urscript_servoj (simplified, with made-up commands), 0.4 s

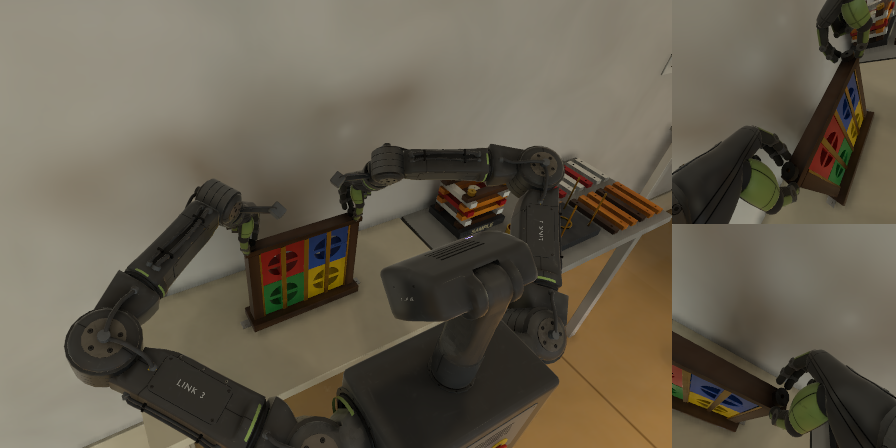R joints 129 35 -111 103 86 -74 74, 518 -134 1041, 0 0 -100, 99 -11 0, 31, tips 15 24 124, 24 69 125, 6 70 125, -10 40 65, -21 39 59. L joints 119 44 -100 98 98 -63 24, 520 132 1041, -1 0 -100, -84 54 0, 32, tips 16 -24 124, 23 -70 125, 6 -70 125, -10 -40 65, -21 -39 59. Torso joints 319. Base. Camera -190 346 1736, 64 -40 -66, -49 -87 5
right: servoj([2.2554, 0.6163, -1.9320, 1.8005, 1.4959, -1.2916, 1.2832])
right: rq_move(172)
right: set_thumb([0.015, 0.024, 0.124])
right: set_index([0.024, 0.069, 0.125])
right: set_middle([0.006, 0.070, 0.125])
right: set_ring([-0.010, 0.040, 0.065])
right: set_little([-0.021, 0.039, 0.059])
left: servoj([2.0826, 0.7626, -1.7470, 1.7105, 1.7183, -1.1007, 0.4158])
left: rq_move(171)
left: set_thumb([0.016, -0.024, 0.124])
left: set_index([0.023, -0.070, 0.125])
left: set_middle([0.006, -0.070, 0.125])
left: set_ring([-0.010, -0.040, 0.065])
left: set_little([-0.021, -0.039, 0.059])
set_torso([0.319])
set_base([0.000, 0.000, 0.0000])

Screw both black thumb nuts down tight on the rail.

right: servoj([2.1080, 0.7761, -1.7841, 1.7136, 1.7588, -1.0655, 0.3353])
right: set_middle([0.006, 0.071, 0.125])
right: set_ring([-0.010, 0.040, 0.066])
left: servoj([2.2301, 0.5738, -1.9016, 1.7692, 1.4836, -1.3749, 1.3926])
left: set_ring([-0.010, -0.040, 0.066])
set_base([0.000, 0.000, 0.0001])
